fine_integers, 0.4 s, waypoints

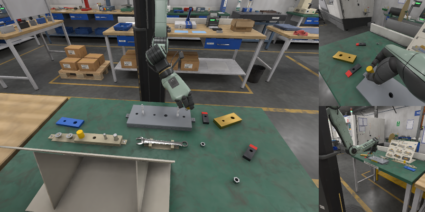R 627 -110 946, 5 44 -89, 99 -13 0, 8, tips 19 38 148, 21 75 150, 8 54 76, -13 52 68. Base. Camera 1065 -453 1367, -71 32 -62, 41 91 0
62680,-10982,94616,-20939,-18446,-4915,774,1925,3766,14845,2076,7525,15001,822,5374,7603,-1348,5164,6762,0,0,0

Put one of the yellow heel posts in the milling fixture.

62499,-12805,95521,-18914,-16121,-8104,0,2013,4799,14571,2194,6621,14738,815,5365,7635,-1345,5113,6775,0,0,0
